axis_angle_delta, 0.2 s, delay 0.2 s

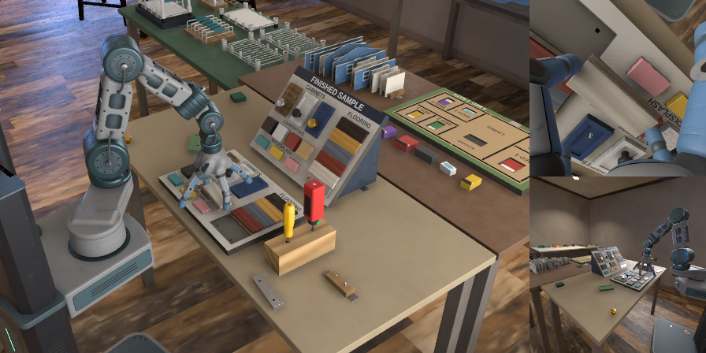R 443 -27 74, 3 0 -100, 31 95 1, 114, tips 0 -67 157, 110 0 149, 0 67 157, -109 0 149. Base. Camera -488 -1103 1137, 59 56 -58, 68 -73 -1

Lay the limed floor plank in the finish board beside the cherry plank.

position: -2.6 -8.9 -0.9; rotation: -0.04 0.07 1.00 4.2; gripper: 10.0; thumb: 0.0 0.3 0.0; index: 0.0 0.0 0.0; middle: 0.0 -0.7 0.0; ring: 0.0 0.0 0.0
